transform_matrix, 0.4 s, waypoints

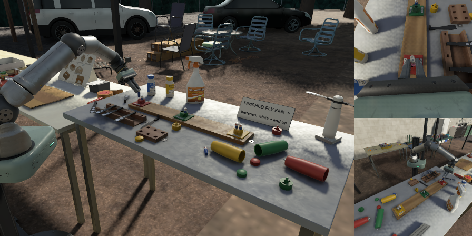R 474 497 98, 60 -37 -71, -52 -85 0, 12. Base. Camera 683 -922 566, 1 91 -41, 100 -1 0
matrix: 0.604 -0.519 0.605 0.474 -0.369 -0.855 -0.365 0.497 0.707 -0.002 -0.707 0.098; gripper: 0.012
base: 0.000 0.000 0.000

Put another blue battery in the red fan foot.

matrix: 0.606 -0.505 0.614 0.479 -0.359 -0.863 -0.356 0.499 0.710 -0.005 -0.704 0.094; gripper: 0.009
base: 0.000 0.000 0.001
